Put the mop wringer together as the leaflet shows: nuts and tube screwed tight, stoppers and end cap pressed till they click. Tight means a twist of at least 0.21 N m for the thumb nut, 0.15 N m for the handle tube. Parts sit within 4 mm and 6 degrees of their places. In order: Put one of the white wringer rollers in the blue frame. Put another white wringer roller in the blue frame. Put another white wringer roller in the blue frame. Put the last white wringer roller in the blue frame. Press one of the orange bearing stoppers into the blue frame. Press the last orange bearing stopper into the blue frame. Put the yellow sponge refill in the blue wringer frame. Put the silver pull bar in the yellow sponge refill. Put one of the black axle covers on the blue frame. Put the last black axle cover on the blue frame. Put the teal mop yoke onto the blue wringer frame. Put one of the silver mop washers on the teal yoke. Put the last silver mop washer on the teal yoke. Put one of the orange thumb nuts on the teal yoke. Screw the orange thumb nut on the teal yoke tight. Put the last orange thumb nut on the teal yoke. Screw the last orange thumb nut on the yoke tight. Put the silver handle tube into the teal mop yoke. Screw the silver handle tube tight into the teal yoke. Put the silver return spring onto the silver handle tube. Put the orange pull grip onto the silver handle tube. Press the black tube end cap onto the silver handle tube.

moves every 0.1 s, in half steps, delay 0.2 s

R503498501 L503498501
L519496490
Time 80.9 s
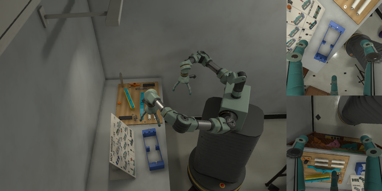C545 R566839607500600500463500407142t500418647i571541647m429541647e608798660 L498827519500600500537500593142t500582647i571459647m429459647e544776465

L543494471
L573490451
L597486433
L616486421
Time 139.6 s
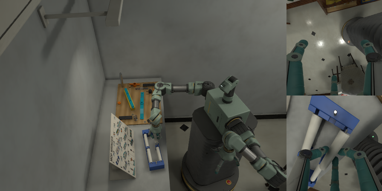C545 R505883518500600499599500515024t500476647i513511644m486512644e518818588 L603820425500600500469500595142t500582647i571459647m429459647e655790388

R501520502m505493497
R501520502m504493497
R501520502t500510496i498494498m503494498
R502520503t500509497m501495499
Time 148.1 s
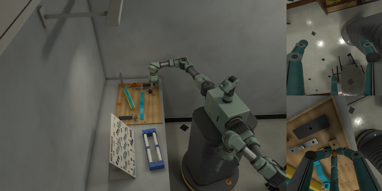C545 R504881665500600499562499421011t500487646i512507646m489507645e574815663 L603820425500600500469500595142t500582647i571459647m429459647e655790388

Ri489493494
Rm510493494
R501492480500496500500i488493493
R499484448500492500500m511493493
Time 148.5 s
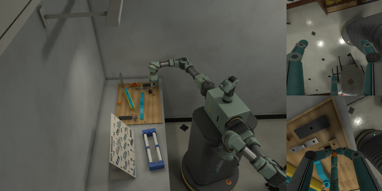C545 R504881665500600499562499421011t500487645i512507646m489507645e574815663 L603820425500600500469500595142t500582647i571459647m429459647e655790388

R494474408501486502500t500510495i488492493
R490466377501482502500
R488462359500478500500m512492493
R487458350500476500500t500511495i487492493
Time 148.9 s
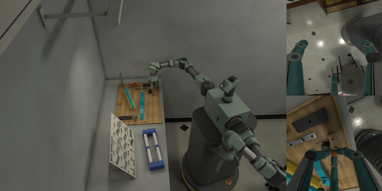C545 R503878656500600500566500425010t500487645i512507646m489506645e573815662 L603820425500600500469500595142t500582647i571459647m429459647e655790388

R489460346499474498500
R489462346500472500500
R488464345500470500500
R488468345500468500500e417488444 Le498498501
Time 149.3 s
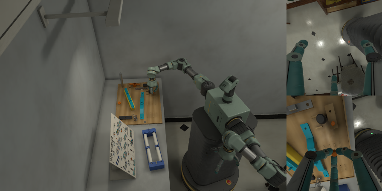C545 R501873634500600500574500433010t500487646i512507646m489506645e566815660 L603820425500600500469500595142t500582647i571459647m429459647e655790388

R487474343500468500500
R490478344499466498500
R487482343499466498500
R487486343498466501500
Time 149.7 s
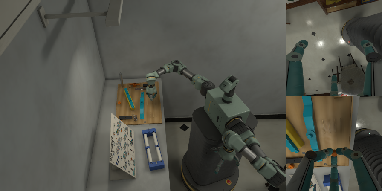C545 R498868608500600501585500448010t500487646i512507646m489506645e553813651 L603820425500600500469500595142t500582647i571459647m429459647e655790388

R487490343498466501500
R489494342498466501500
R489498342498466501500
R489502342500466500500
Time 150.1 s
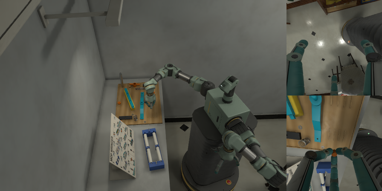C545 R495866581500600501594500466010t500487646i512507646m489506645e538812636 L603820425500600500469500595142t500582647i571459647m429459647e655790388

R488508345500468500500
R488512345500468500500
R488516345498470501500
R488520345498472501500
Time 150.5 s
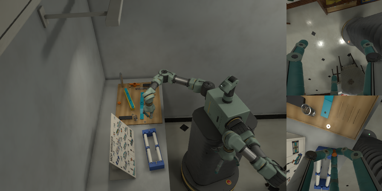C545 R493866554500600501599500485010t500487646i512507646m489506645e525812616 L603820425500600500469500595142t500582647i571459647m429459647e655790388

R489524346498474501500
R489528349498476501500
R490528358498480501500t500511494i489492493
R490530370498482501500
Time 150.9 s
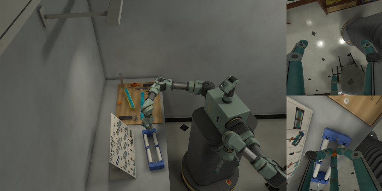C545 R490870527501600501600499502010t500487646i511507646m489506645e518813592 L603820425500600500469500595142t500582647i571459647m429459647e655790388

R491530393498486501500
R494534418
R496530447
hold
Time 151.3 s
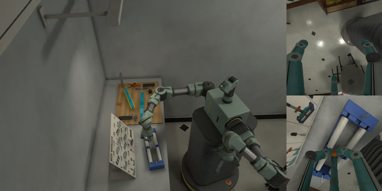C545 R488875504501600501599499513010t500487646i512507646m489506645e517815568 L603820424500600500469500595142t500582647i571459647m429459647e655790388

R500506493
hold
hold
hold
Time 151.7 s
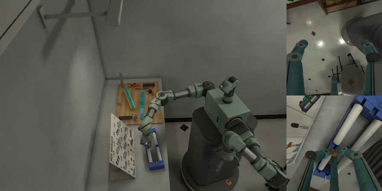C545 R487879497500600500599500515010t500487646i512507646m489506645e519818560 L603820425500600500469500595142t500582647i571459647m429459647e655790388

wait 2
R502498506
hold
Rt499512493m511491492
hold
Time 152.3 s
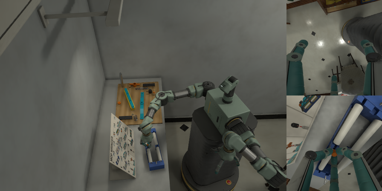C545 R487879497500600500599500515010t500487646i512507646m489506645e519818560 L603820425500600500469500595142t500582647i571459647m429459647e655790388

hold
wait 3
R503504505
R503512505
R503516505
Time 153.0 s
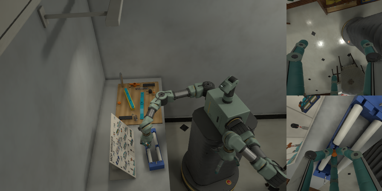C545 R487879497500600500599500515010t500487645i511507646m489506645e519818561 L603820425500600500469500595142t500582647i571459647m429459647e655790388

R502514503499500503500
R502510503
R502510503
R502514503
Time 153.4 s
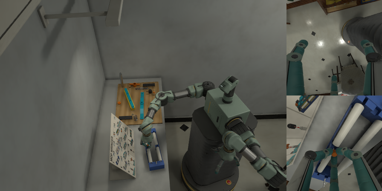C545 R488882498500600500599500515010t500487645i511507646m489506645e519819561 L603820425500600500469500595142t500582647i571459647m429459647e655790388

R501516502
R501516502
R501514502
hold
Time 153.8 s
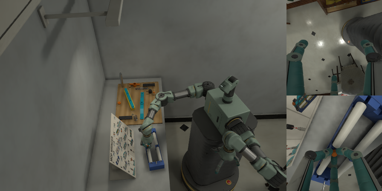C545 R488884498499600500599501515010t500487645i511507646m488506645e519821562 L603820425500600500469500595142t500582647i571459647m429459647e655790388

Ri490491494m511492493
R499502503
R499498503
R501494504
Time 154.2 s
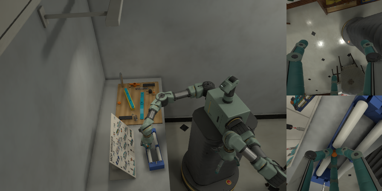C545 R488885498499600500599501515010t500487645i512506645m488506645e519822561 L603820425500600500469500595142t500582647i571459647m429459647e655790388

R501490504
hold
hold
hold
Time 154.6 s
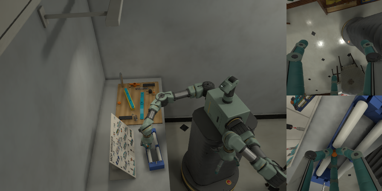C545 R488885498499600500599501515010t500487645i512506645m488506645e519821561 L603820424500600500469500595142t500582647i571459647m429459647e655790388

hold
hold
hold
R501496502t500506497i495496497m506496497
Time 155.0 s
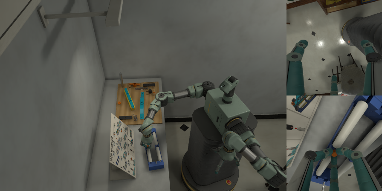C545 R488885498499600500599501515010t500487645i512506646m488506645e519821562 L603820425500600500469500595142t500582647i571459647m429459647e655790388

Rt500499500i499500500m501500500
R503494501t500498500i501501500m499501500
R503488501t500498500i502501500m498501500
R504476502t500497499i503502499m497502499
R502466503t500495500i505503500m495503500
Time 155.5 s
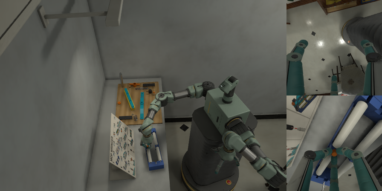C545 R487884498499600500599501515014t500485646i513508646m487507645e519821561 L603820425500600500469500595142t500582647i571459647m429459647e655790388

R502458503t500494501i505503501m495503501
R502452503
R502452503t500497501m497502501
R502458503i501501500
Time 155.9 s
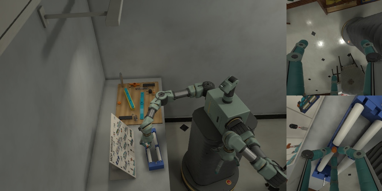C545 R488880498499600500599501515024t500480646i517510646m483510645e518818562 L603820425500600500469500595142t500582647i571459647m429459647e655790388

R502470503i501501500
hold
hold
hold
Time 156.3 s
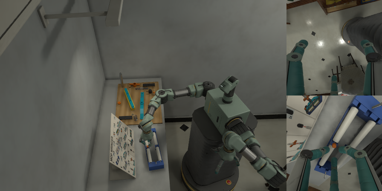C545 R488873498499600500599501515029t500477646i519511647m480511646e518813562 L603820425500600500469500595142t500582647i571459647m429459647e655790388

hold
B501496500
B502484500
B504468500
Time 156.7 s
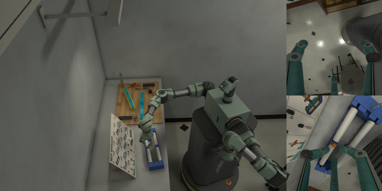C545 R488872498499600500599501515030t500477646i520512647m480511646e518813562 L603820425500600501469500595142t500582647i571459647m429459647e655790389

B506456500
B507451500
R497500507499500498500 B506454500
B505464500
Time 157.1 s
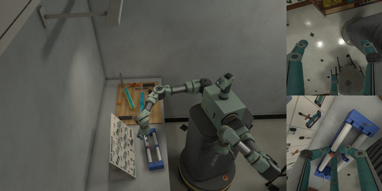C545 R480873514499600500599501515030t500477646i520512647m480511646e511813578 L595820441500600500469500595142t500582647i571459647m429459647e647789404

B502481500
hold
R511494488
hold
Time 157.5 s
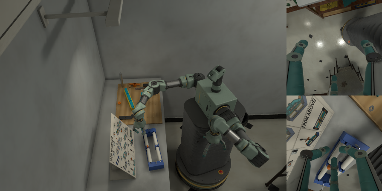C545 R475873524500600499599500515030t500477646i520512647m480511646e506813586 L590819451501600500469501595142t500582647i571459647m429459647e644790413

hold
hold
hold
hold
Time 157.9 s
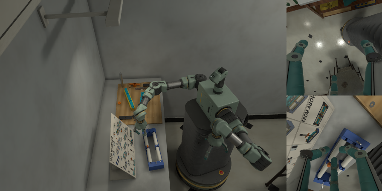C545 R476873522500600500599500515030t500477646i520512647m480511646e507813586 L592820448500600501469499595142t500582647i571459647m429459647e644790412

hold
hold
hold
hold
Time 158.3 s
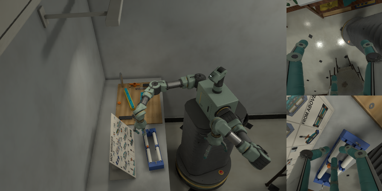C545 R476873522500600500599500515030t500477646i520512647m480511646e507813586 L591820449500600500469500595142t500582647i571459647m429459647e644790413

R502498511500502500500
R509500535500510500500
R516500568500520500500
R524502604500530500500
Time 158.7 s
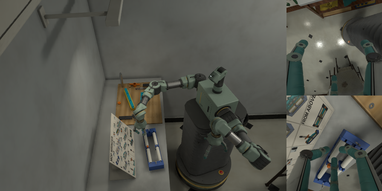C545 R476873523500600500599500513030t500477646i520512647m480511646e506813588 L591820449500600500469500595142t500582647i571459647m429459647e643790413

R529504630500536500500
R532506642500542500500
R532506647499548498500
R533504648499552498500
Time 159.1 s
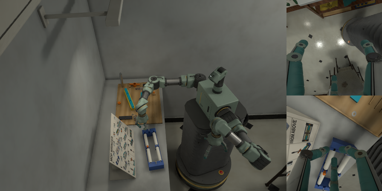C545 R480873540499600500600501497030t500477646i520512647m480511646e505814603 L591820449500600500469500595142t500582647i571459647m429459647e644790413

R533504648500554500500
R533504648502556499500
R533506648502558499500
R533506648501558497500
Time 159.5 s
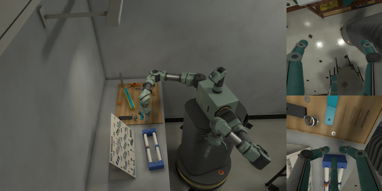C545 R486875567499600500593501463030t500477646i520512647m480511646e511818634 L591820449500600500469500595142t500582647i571459647m429459647e644790413

R533506648499560498500
R533506648500560500500
R533504648500560500500
R533504648502558499500
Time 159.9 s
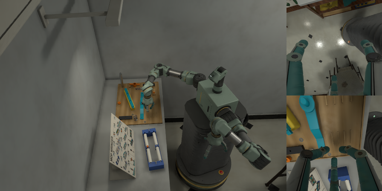C545 R491876589500600500578500437030t500477646i520512647m480511646e519819651 L591820449500600500469500595142t500582647i571459647m429459647e644790413

R533504648502556499500
R533506648502554499500
R534506645500552500500
R534506645500548500500
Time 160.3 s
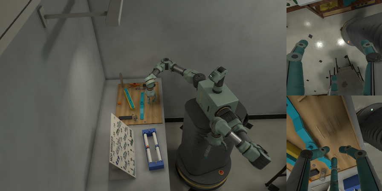C545 R496877614500600500552500414030t500477646i520512647m480511646e535820670 L591820449500600500469500595142t500582647i571459647m429459647e644790413

R534506641500544500500
R530508632500538500500
R527512617500532500500
R520518592500522500500
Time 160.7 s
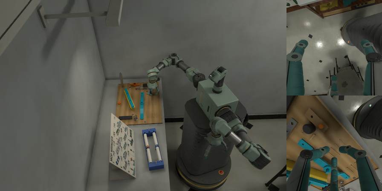C545 R502879639500600500526500403030t500477646i520512647m480511646e553817683 L591820450500600500469500595142t500582647i571459647m429459647e643790413

R516522568
R510518541
hold
hold
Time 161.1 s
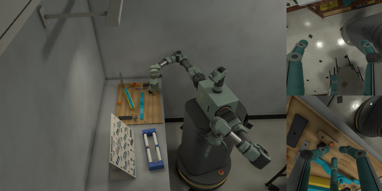C545 R505882654500600499514500401030t500477646i520512647m480511646e565815689 L591820450500600500469500595142t500582647i571459647m429459647e643790413

hold
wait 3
R502498496
hold
hold
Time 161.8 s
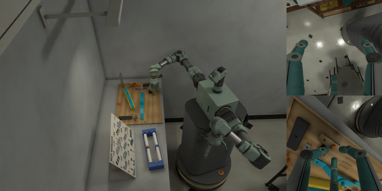C545 R505883656500600500514500401030t500477646i520512647m480511646e566814689 L591820450500600500469500595142t500582647i571459647m429459647e643790413

hold
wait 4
R498520501
R497542502500502500500
R497556502
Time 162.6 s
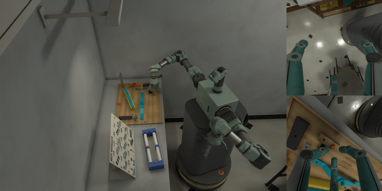C545 R505883655500600500514500401030t500477646i520512647m480511646e566814689 L591820450500600500469500595142t500582647i571459647m429459647e643790413

R498552501
R501532502
R503514501
hold
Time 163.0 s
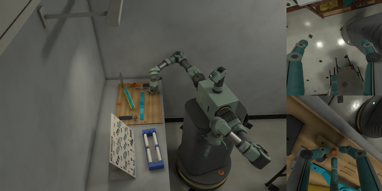C545 R504893655500600500513500401030t500477646i520512647m480511646e564816688 L591820450500600500469500595142t500582647i571459647m429459647e643790413

Rt500504500i496498500m503498500
Rt500510500i491495500m509495500
Rt500503499i495497498m504498499
Rt500508497i489493495m510494496
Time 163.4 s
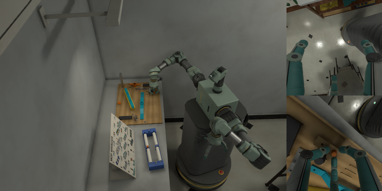C545 R504893655500600500513500401023t500481647i517510647m483510646e564816688 L591820449500600500469500595142t500582647i571459647m429459647e643790413

Rt500509495i486492492m512493493
Rt500507497i488493494m509495495
Rt500507497i486493493m509495495
Rt500508496i485492491m510494494
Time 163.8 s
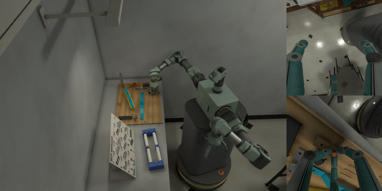C545 R505893655500600500513500401014t500486645i515508646m488507645e564816688 L591820449500600500469500595142t500582647i571459647m429459647e643790413

Ri484491491m511493493
R498492501
R498486501
R498476501501500502500
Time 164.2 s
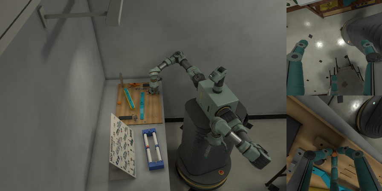C545 R505893655500600500513500401014t500486645i515508646m488507644e564816688 L591820449500600500469500595142t500582647i571459647m429459647e643790413

R502470499t500507497i491496496m509494495
R502460499t500506498i493497497m507495496
R503454501
R501448502
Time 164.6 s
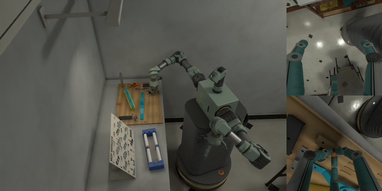C545 R504889655500600500513500401011t500486645i512506645m489507644e565815689 L591820450500600500469500595142t500582647i571459647m429459647e643790413

R503452501m507494496
R502464499
hold
hold
